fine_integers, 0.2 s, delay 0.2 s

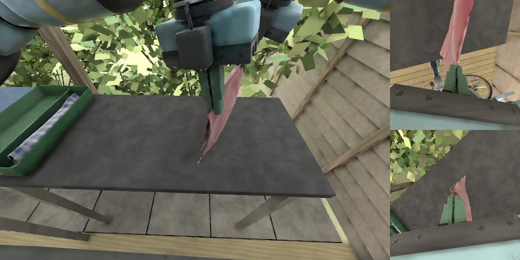R 586 -95 1067, 24 14 -96, -35 -91 -22, 2. L 408 -20 1067, -9 -21 -97, -36 -90 22, 2. Base. Head 3 49. Camera 219 4 1219, 66 3 -75, 5 -100 0
58621,-9507,106735,-28866,5685,-3138,198,40801,-2024,106745,28671,-5559,-728,194,0,0,0,492,8497

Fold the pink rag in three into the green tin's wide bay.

58654,-8360,110026,-28330,6856,-3518,0,41303,715,110032,28164,-6639,-945,176,-5,2,0,476,8494
